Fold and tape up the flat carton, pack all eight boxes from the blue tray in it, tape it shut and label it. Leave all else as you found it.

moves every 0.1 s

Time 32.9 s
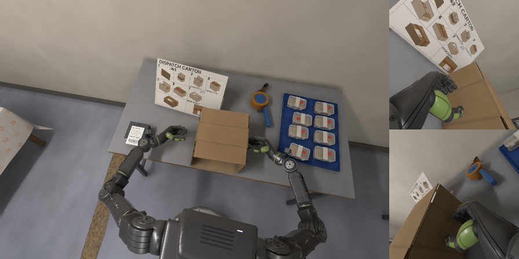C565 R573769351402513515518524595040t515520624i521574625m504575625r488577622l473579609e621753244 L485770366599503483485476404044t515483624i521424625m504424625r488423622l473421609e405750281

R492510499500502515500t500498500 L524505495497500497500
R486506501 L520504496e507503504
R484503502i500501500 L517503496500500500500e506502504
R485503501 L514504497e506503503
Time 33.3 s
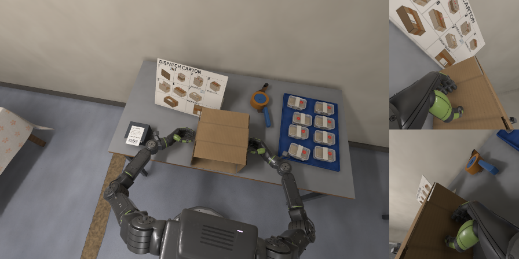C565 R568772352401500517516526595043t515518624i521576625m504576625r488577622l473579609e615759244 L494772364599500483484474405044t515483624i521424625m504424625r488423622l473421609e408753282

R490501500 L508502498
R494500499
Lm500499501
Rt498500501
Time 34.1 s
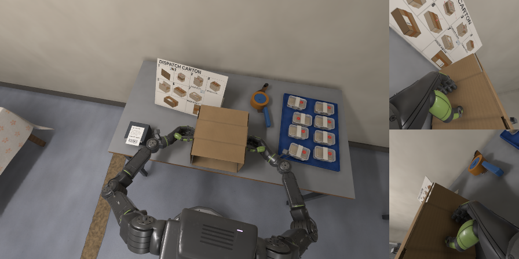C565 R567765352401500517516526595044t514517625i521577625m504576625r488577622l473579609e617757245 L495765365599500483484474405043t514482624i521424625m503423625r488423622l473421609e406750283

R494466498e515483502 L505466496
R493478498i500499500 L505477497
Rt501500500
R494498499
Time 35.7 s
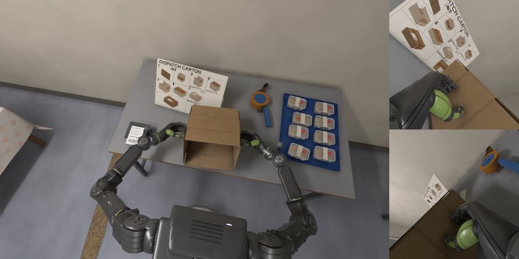C565 R557758357401500513512526596042t515519624i521575626m504576625r488577622l473579609e615752251 L484758367599500487487474404045t515483625i521424625m504423625r488423622l473421609e396745283

B503509509
Ri500501500 Lt501500500m501500500 B503510509
Rt500498501i500502500 B503510509
Rt500497501 Lm500501500 B502509509
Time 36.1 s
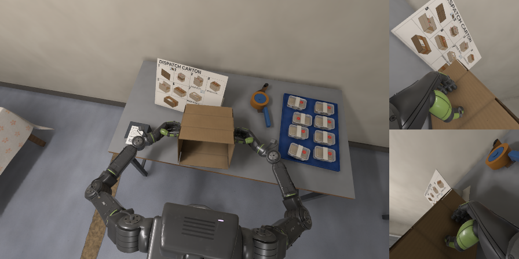C565 R549758360401500510510526596043t515518624i521576625m504576625r488577622l473579609e610752256 L476758368599500490490474404045t515483624i521424625m505423625r488423622l473421609e391745282

B502507508
B502506506
Lt501499500 B502505505
B501504504
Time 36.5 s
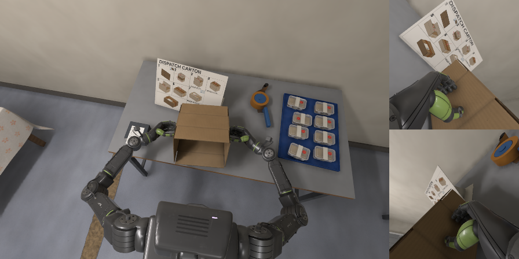C565 R544758362400500508508526596044t515517625i521576625m504576625r488577622l473579609e607752260 L471758368600500491492474404044t515483624i521424625m504424625r488423622l473421609e387745281

Rt501498500 Lt500499500
hold
B501502502
B502504504
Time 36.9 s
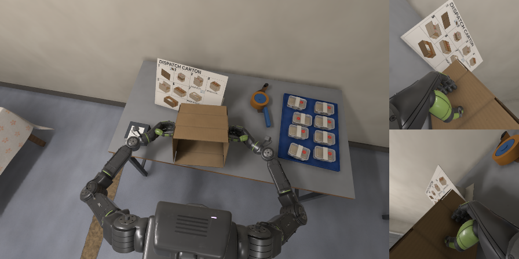C565 R543758363400500508508526596044t515517625i521576625m504576625r488577622l473579609e606752260 L470757368600500492492474404044t515483624i521424625m504424625r488423622l473421609e386745281

B502506506
Rt501499500 B502507507
B503508508
B503509509
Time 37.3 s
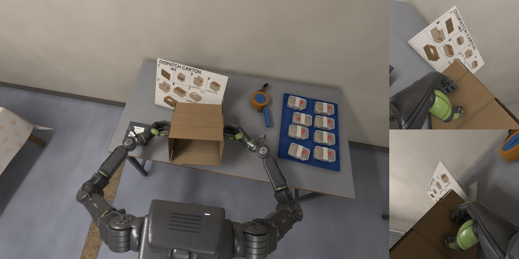C565 R536758365400500506506526596044t515517624i521577625m504576625r488577622l473579609e603752264 L464758369600500494494474404044t515483624i521424625m504424625r488423622l473421609e382745280

Lt501500501 B503509509
B503509508
B502508507
B501506506
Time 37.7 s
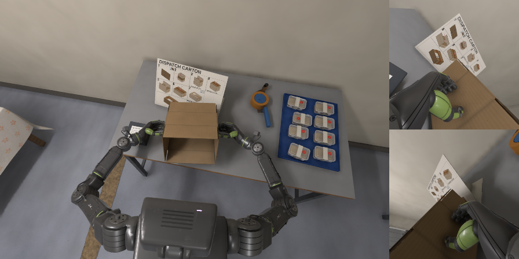C565 R529758368400500503503526597044t515517624i521577625m504576625r488577622l473579609e598752268 L456758370600500496497474403044t515483625i521424625m504424625r488423622l473421609e377745279

B501503504
Ri500500501
Lt501499500
hold
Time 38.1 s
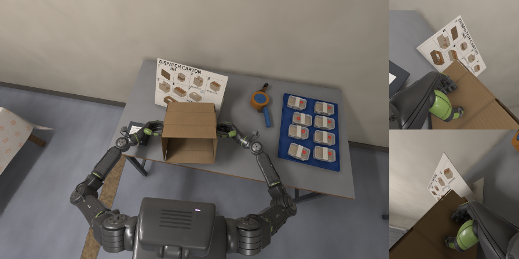C565 R529758368400500503503526597044t515518624i521577626m504576625r488577622l473579609e597752269 L456758370600500497497474403045t515484625i521424625m504424625r488423622l473421609e376745278

Ri500499500
hold
hold
R498503495488500500500 L510503498489501500500t501498499
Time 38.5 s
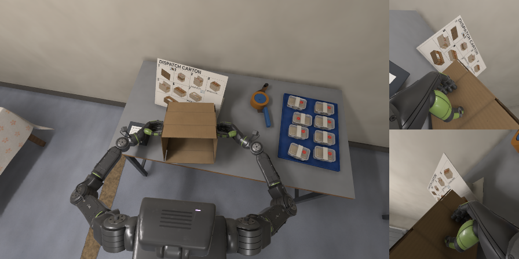C565 R529758368400500503503528596044t515517624i521577626m504576625r488577622l473579609e597752269 L456758370600500497497472404045t515484625i521424625m504424625r488423622l473421609e376745278

R502506493477501501500i500499499 L515506499477502501500
R504500492473502501500 L517500500473502502500
R505493492473502501500 L517493501473503502500t502497500
R506485492473502501500 L518486501472503502500
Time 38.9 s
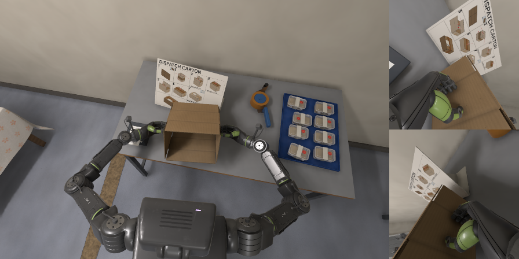C565 R533758366400499507505562578044t514517624i521575625m504576625r488577622l473579609e606740270 L461757371600500493494438422044t515483624i521424625m504424625r488423622l473421609e374733287

R507482492472503501500t503499501 L518482501472503502500i499499501
R507482492472503502500i499501501 L518482501473503503500e511470527
R507485493472502502500 L518486501473503503500t501499501e516475528
R507489494473502503500 L518489501473503503500i500501500e520481527
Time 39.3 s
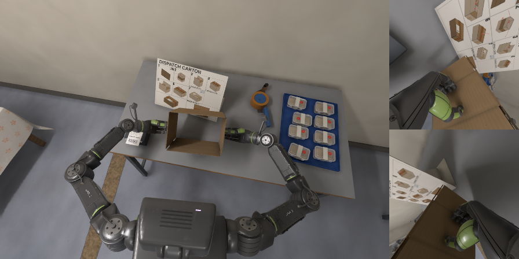C565 R539752364401500512506588547043t516518625i521576625m504576625r488577622l473579609e610729272 L466751372599500489495412453043t516481624i520423626m504424625r488423622l473421609e378721297

R507493494473502503500 L519493501473503504500i501501499e524484527
R507497494473502504500 L519497501473504504500t499501501i501501499
R506501494473502504500 L519501501473504504500
R506505494473502504500t500497500 L518505501473504505500
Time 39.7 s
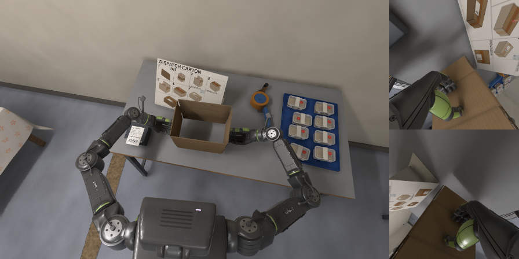C565 R544752362401500516501600508043t517518625i520576626m504576625r488577622l473579609e610725275 L472752373599500485499400492043t516482625i521424625m504424625r488423622l473421609e389717307

R506508494473502504500 L518509501474504505500t499501500
R505510494476502504500t499497500 L517511500476503504500
R503512495480501504500 L515512499480503504500
R499511497488500502500t499497500e493502510 L510511498488502503500
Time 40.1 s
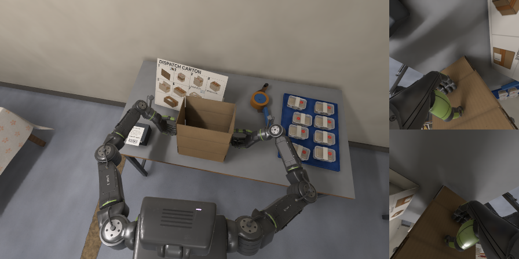C565 R548758360402500520495597476043t516518624i521576626m504576625r488577622l473579609e608726279 L477757375598500481505403524044t515483625i521424625m504424625r488423622l473421609e406718316

R498509498t499493500i501504500m500503500r500503500l500503500e496501506 L505509497t499503499i500497500m500496500r500497500l500497500
R504504496t500494500 L495505498t500503499
R514500495501500500500t501492500i501509500m500507500r500505500l500505500 L485500501502501500500t501506499i500494500m500493500r500494500l500494500
R522493495509500498500t500485500i500517500m500516500r500515500l500514498 L477493503510500499500t501516500i500483500m500484500r500484500l500485497
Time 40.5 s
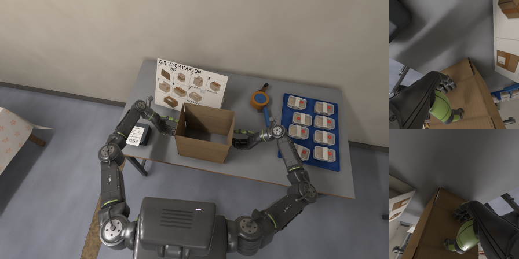C565 R552759359402499519495597477057t515510624i521582626m504582625r488582622l473584609e608726279 L473759375598500480505403523055t515489624i521419625m504418625r488418622l473415610e408719317

R523488494518500496500t500477499i500522500m500526500r500525500l499522493 L475488503518500497500t501524500i500474499m500475500r500474500l499479493e469492488
R522483494524500495500t500481498i499518499m500522500r500520500 L475484502523500496500t500521499m500479500
R520482494526500495500i500510498 L477483502526500495500l500491496
R520482495526500495500r500504499 L478483502527500495500
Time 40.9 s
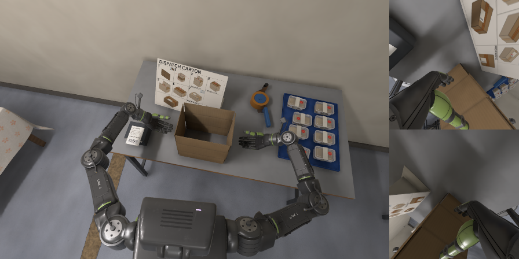C565 R562753357402500519502599512096t515489623i521603625m504606625r488604622l472602604e614722268 L464753377598501480498401487096t515512623i521395624m504394625r488394622l472397603e393717310

R520482496526500495500i500503499 L479483503526500495500i500499500
R520482496527500495500r500502500 L479482503526500495500
R518484495525500495500 L480484502524500495500l500501501
R511489496515500496500 L487489501515500497500l500500501
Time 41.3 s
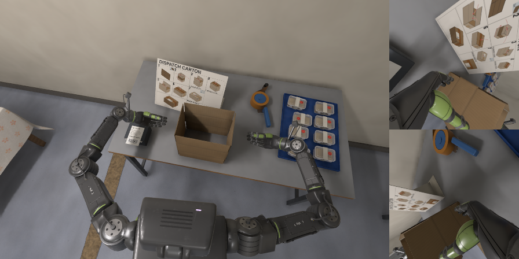C565 R570746355402500519510588547096t515488623i521606624m504606625r487607622l472602604e618717257 L455746378598501481491412453096t515513623i521394624m504394625r488394622l472396602e382718302

L495496500
L499499500501500500500
hold
hold
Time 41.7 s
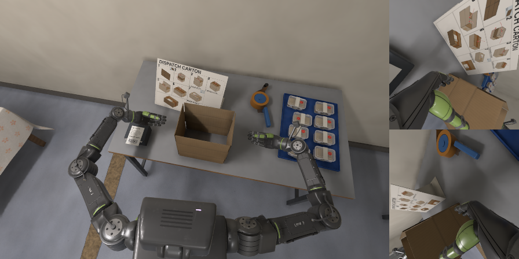C565 R571746356402501519510587548096t515488623i521606624m504606625r487607622l472602603e619717256 L455746379598501480491413451096t515513623i521394624m504394625r488394622l472398603e382719302

hold
L498498498
R498498498 L498498498
hold
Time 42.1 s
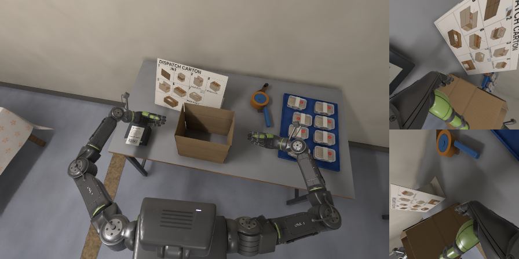C565 R570746355402501519510587548096t515488623i521606624m504606625r487607622l472602603e619716256 L454745378598501480491413451096t515513623i521394624m504394625r488394622l472398603e381719301

hold
R499499499 L499499499
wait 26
Lt507496502i500497499m500499500
Lt537473501i501488494m500491499r500496499l499497499
Lt558443487i504472483m500477495r498484494l497496498
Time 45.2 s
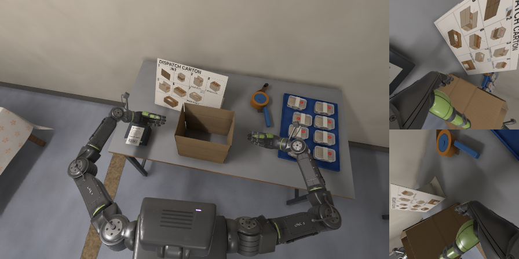C565 R570746355402501519510587548096t515488623i521606624m504606625r487607622l472603603e619716256 L454745378598501480491413451096t527506625i521390623m504391625r488393622l472397603e381719301

Lt550418467i505468476m500461483r497475487l494490493
Lt510413453i504477481m500465479r496471481l491485487
Lt482437463i502489489r497482487l491485485
Lm501491491r498490491
